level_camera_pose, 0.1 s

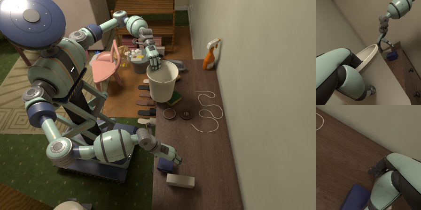R 16 941 393, -4 100 1, 97 4 -22, 95, tips 15 -8 124, 21 102 126, 4 102 125, -12 102 121. L -49 833 895, 14 89 -43, -30 45 84, 0, tips 16 -40 124, 22 -57 124, 6 -50 125, -12 -50 121. Camera 1043, -2 80 60, 100 3 0
R504735348496600501597504478095t500500500i500500500m500500500r500500500 L488708474514589457470545584000t500500500i500500500m500500500r500500500

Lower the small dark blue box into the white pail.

R504738348496600501597504477092t500502500i500499500m500499500r500497500 L488708474514589456470546584000t496481491i499509497m499509494r501502499
